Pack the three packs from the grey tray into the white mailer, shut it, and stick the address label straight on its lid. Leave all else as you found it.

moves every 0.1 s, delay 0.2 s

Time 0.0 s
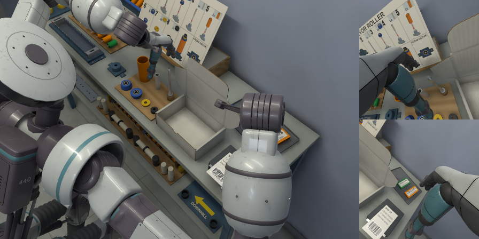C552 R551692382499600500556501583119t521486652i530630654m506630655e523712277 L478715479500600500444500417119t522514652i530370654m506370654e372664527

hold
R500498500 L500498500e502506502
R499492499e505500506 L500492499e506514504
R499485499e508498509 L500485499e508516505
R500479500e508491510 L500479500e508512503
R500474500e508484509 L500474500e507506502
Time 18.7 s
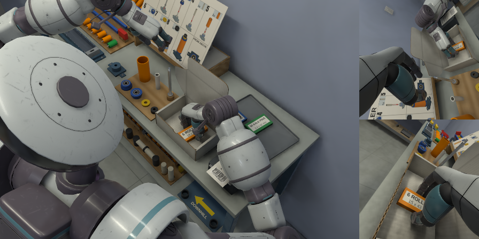C552 R507758431500600500442500582050t521522653i530592654m506593655e566750318 L472691479519590538411500545036t521470653i530414654m506414654e336676462

Rt500498500i500508500
hold
Ri500499500
R500496500i500497500
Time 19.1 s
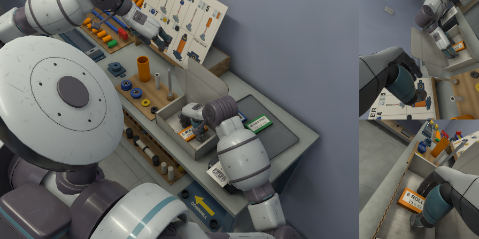C552 R507758432500600500442500582064t521517653i530602654m506599655e567750318 L472691479519590538411500545036t521470653i530414654m506414654e336676462

R500486500
R500474500i500498500
R499462500
R498454499
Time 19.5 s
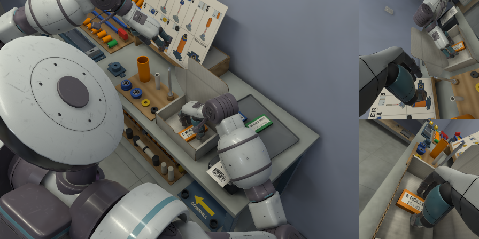C552 R507754431500600500442500582062t521517653i530600654m506599655e567749319 L472691479519590538411500545036t521470653i530414654m506414654e336676462

R499448498
R501446495
R506446490499500500500
R511450483
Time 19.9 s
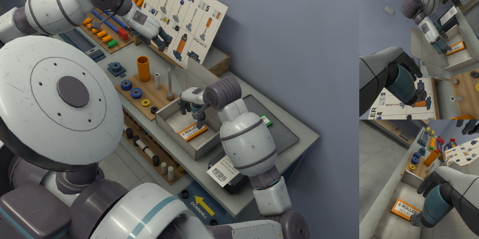C552 R506734431500600500442500581062t521517653i530599655m506599655e570741328 L472691479519590538411500545036t521470653i530414654m506414654e336676462

R517455476
R523460470
R527465466
R530469465
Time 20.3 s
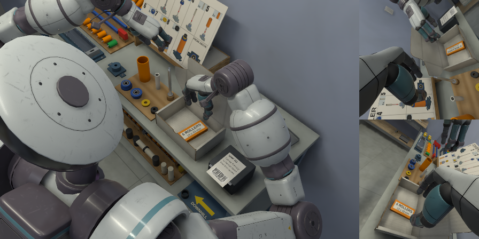C552 R512713423500600500442500581062t521517653i530599655m506599655e577731331 L472691479519590538411500545036t521470653i530414654m506414654e336676462

R534471467
R538473473
R544476483e518473469
R549481497499501500500e517471474
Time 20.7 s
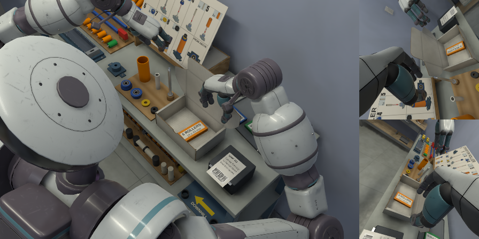C552 R527698407500600500442500581062t521517653i530599655m506599655e586720318 L472691479520590538411500545036t521470653i530414654m506414654e336676462

R550489513
R547498526
R544507533
R541515536
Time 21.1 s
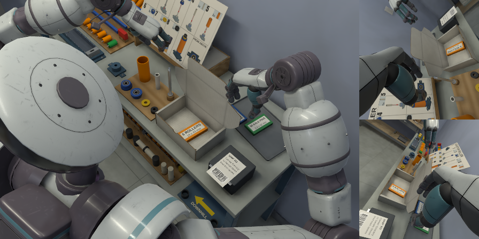C552 R545693409500600500443500582062t521517653i530599655m506599655e590713311 L472691479519590538411500545036t521470653i530414654m506414654e336676462

R537523535500501499500
R533530533
R527537531
R521544527
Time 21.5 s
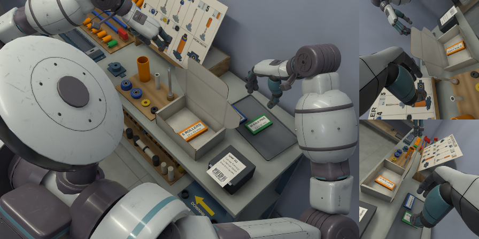C552 R564701426499600499443500582062t521517653i530599655m506599655e589714318 L472691479519590538411500545036t521470653i530414654m506414654e336676463

R515551522
R510554517501501499500
R506556512
R504556508
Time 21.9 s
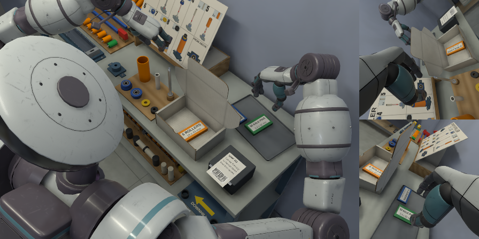C552 R570718435499600499443501582062t521517653i530599655m506599655e586719320 L472691479519590538411500545036t521470653i530414654m506414654e336676462

R502554507
R502547507
R501536505
R500523503
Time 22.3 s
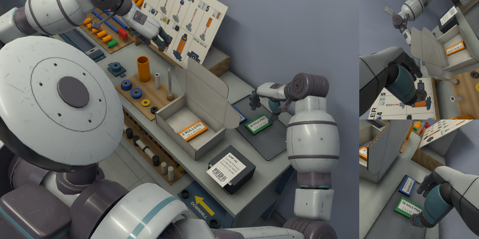C552 R572741438500600499444500583062t521517653i530599655m506599655e582728317 L472691479519590538411500545036t521470653i530414654m506414654e336676462

R500510501
hold
hold
R500506500
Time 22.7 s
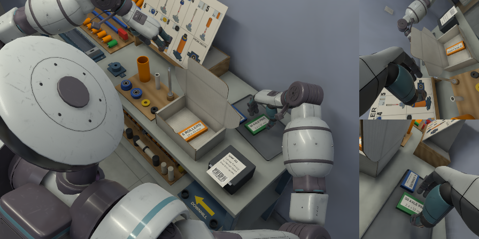C552 R572750439500600500444500583062t521517653i530599655m506599655e580733316 L472691479519590538411500545036t521470653i530414654m506414654e336676462

R500512500
R500515500
R500513500
R500513500
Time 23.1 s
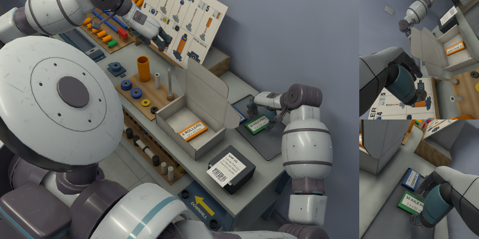C552 R572753439500600500444500583062t521517653i530599655m506599655e579734315 L472691479519590538411500545036t521470653i530414654m506414654e336676462

R500512500
R500507500
hold
hold
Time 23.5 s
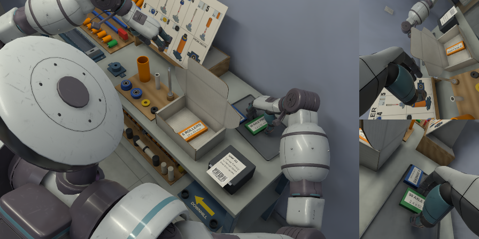C552 R572758439500600500444500583062t521517653i530599654m506599654e578736314 L472691479519590538411500545036t521470653i530414654m506414654e336676462

Rt500503500i500497500m500496500
Rt500507500i500493500m500493500
Rt500510500i500490500m500490500
R501501500t500504500i500495500m500495500
Rt500501500i499500500m500500499
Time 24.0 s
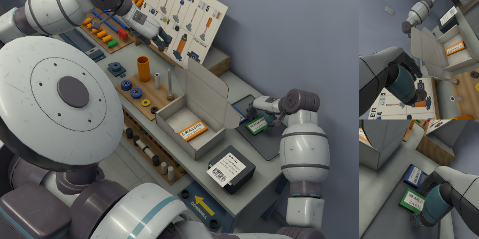C552 R572758439500600500444500583054t521521653i530595655m506595655e578736314 L472691479519590538411500545036t521470653i530414654m506414654e336676462

Rt501505499i500499499m500500499
Rt501509499i500496499m500498499
Rt501509499i500495499
Rt500509499i500494499m500496499
R500501500m500495499
Ri500494500
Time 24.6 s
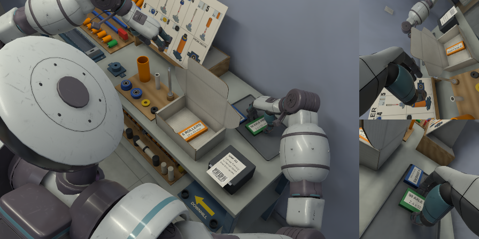C552 R572758439500600500444500583052t522522653i530594654m506594654e578736314 L472691479519590538411500545036t521470653i530414654m506414654e336676462

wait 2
R500489500
R500476499
R499461498
R498453495
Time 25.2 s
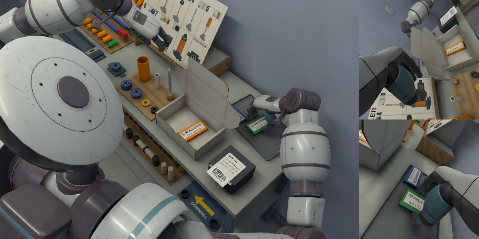C552 R573753439500600500444500583052t521522653i530594655m506594654e579734315 L472691479519590538411500545036t521470653i530414654m506414654e336676462

R498446494e512477506
R497445493e512475506
R496445491
R494445489
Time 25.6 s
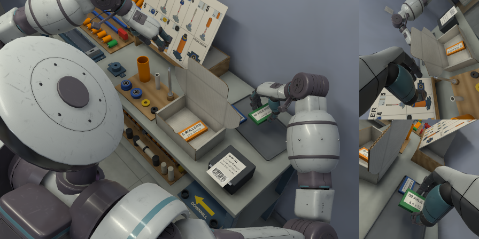C552 R572735437500600500444500583052t521522653i530594655m506594654e582728316 L472691479519590538411500545036t521470653i530414654m506414654e336676462

R491446485
R486449481
R479455476500499500500
R474461471
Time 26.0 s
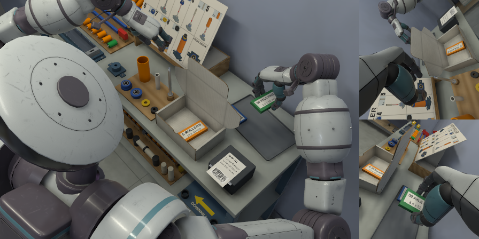C552 R568709431501600500444500583052t521522653i530594655m506594654e588716319 L472691479519590538411500545036t521470653i530414654m506414654e336676462

R468469467
R464476465
R459485465499499501500
R456493467
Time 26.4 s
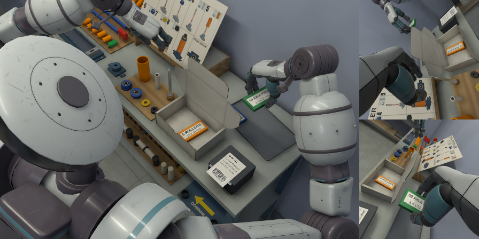C552 R557696419501600501443500582052t521522653i530594655m506594654e590713316 L472691479519590538411500545036t521470653i530414654m506414654e336676462

R452503475
R450511484
R451520500
R454526515
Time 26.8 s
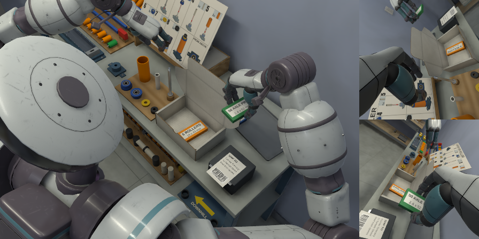C552 R538694406501600500443501582052t521522653i530594655m506594654e590713311 L472691479519590538411500545036t521470653i530414654m506414654e336676462

R460529528
R465529534500499501500
R468531536
R471534535
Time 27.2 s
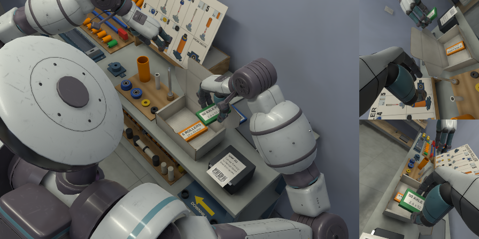C552 R519705414501600499443501582052t521522653i530594655m506594654e586719320 L472691479519590538411500545036t521470653i530414654m506414654e336676462

R476539531
R481545526
R490549518
R497549509
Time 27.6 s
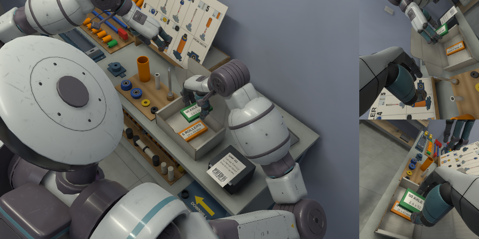C552 R507723429500600499442501582052t521522653i530594655m506594654e577730332 L472691479519590538411500545036t521470653i530414654m506414654e336676462

R501540503
R502528501
R502514500
hold
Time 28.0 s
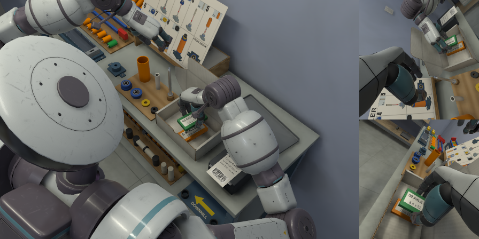C552 R506738431500600499442501582052t521522653i530594655m506594654e574737328 L472691479519590538411500545036t521470653i530414654m506414654e336676462

hold
hold
R500511501
R501522501
R501526501
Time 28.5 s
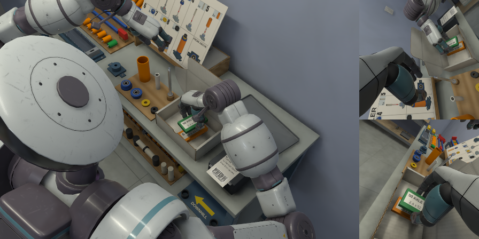C552 R506741431500600499442501582052t521522653i530594655m506594654e573739325 L472691479519590538411500545036t521470653i530414654m506414654e336676462

R501523501
R500518500
R500514500
R500507500
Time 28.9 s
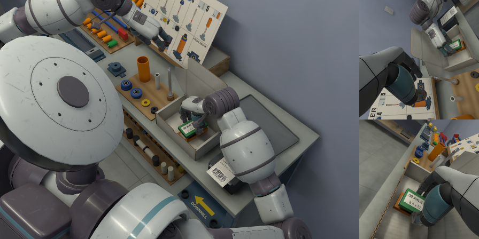C552 R507750432500600500442500582052t521522653i530594655m506594654e571743322 L472691479519590538411500545036t521470653i530414654m506414654e336676462

Rt499509499m501497500
hold
hold
R500500500
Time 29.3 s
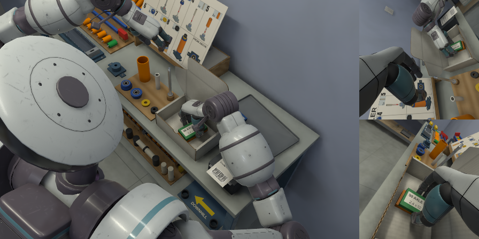C552 R507754432500600500442500582052t521522653i530594655m506594655e571744320 L472691479519590538411500545036t521470653i530414654m506414654e336676462

hold
hold
hold
R500500500
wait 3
Rt500506499i500496499m500497499
Rt500502500i500499500m500499500
Rt500499500i500501500m500501500
hold
Rt500499500i500501500m500501500
Rt500499500i500501500m500501500
Rt500497500i500504500m500504500
Rt500496500
Rt500498500
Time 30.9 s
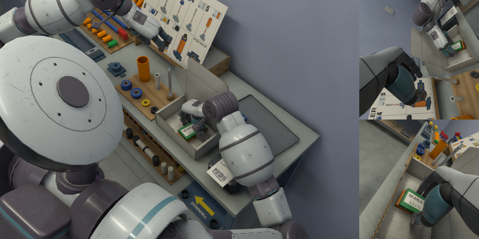C552 R507753432500600500442500582056t521520653i530595655m506595655e571744320 L472691479519590538411500545036t521470653i530414654m506414654e336676462

hold
hold
Rt501500500
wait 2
R500489500t500498500i500502500m500502500
R500476500t500495500i500505500m500505500
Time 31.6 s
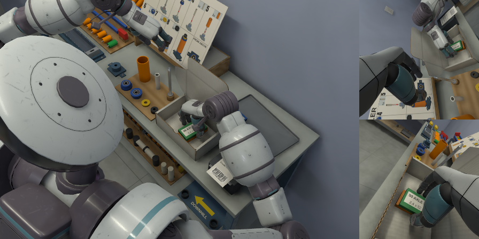C552 R507754432500600500442500582062t521517653i530599655m506599655e571744320 L472691479519590538411500545036t521470653i530414654m506414654e336676462

R499463500t500492500i500508500m500508500
R498455499t500490500i500510500m500510500
R498447498t500489500i500511500m500511500
R498444497t500488500i500511500m500511500
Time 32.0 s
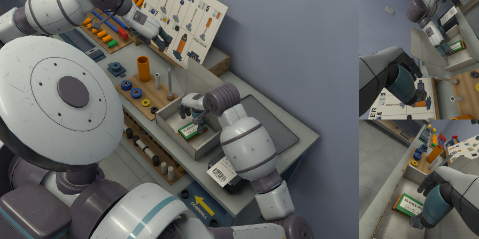C552 R506739431500600500442500582077t521510653i530607655m506607655e573738326 L472691479519590538411500545036t521470653i530414654m506414654e336676462

R499444496
R501444496
R502444494
R503443493
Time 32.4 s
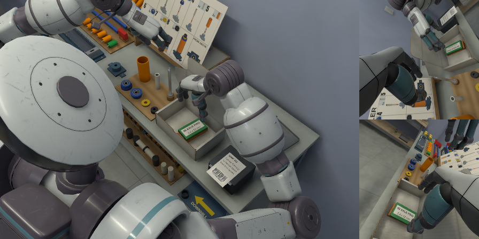C552 R506718430500600500442500581099t521498653i530617655m506617655e576730334 L472691479519590538411500545036t521470653i530414654m506414654e336676462

R506444494
R511446499
R522454509
R532465519
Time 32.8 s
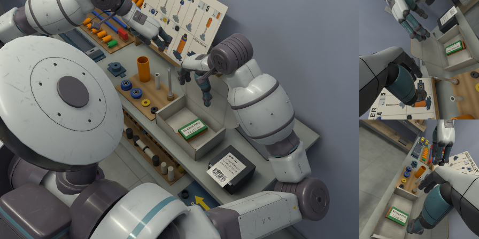C552 R508694428500600500442500581100t521498653i530618655m506618655e579716343 L472691479519590538411500545036t521470653i530414654m506414654e336676462

R540482528
R543497533
R543512532
R541524529
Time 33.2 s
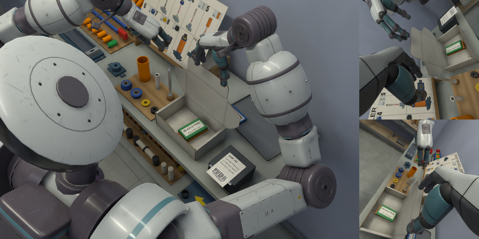C552 R522682437500600499442501581100t521498653i530618655m506618655e581705348 L472691479519590538411500545036t521470653i530414654m506414654e336676462

R537536523
R531545517501499499500
R524552511
R518555508
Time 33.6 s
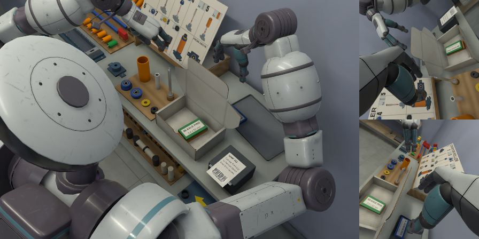C552 R540695449500600499441501581100t521498653i530618655m506618655e581710345 L472691479519590538411500545036t521470653i530414654m506414654e336676462

R513556505
R510557503
R509557501
R507556501
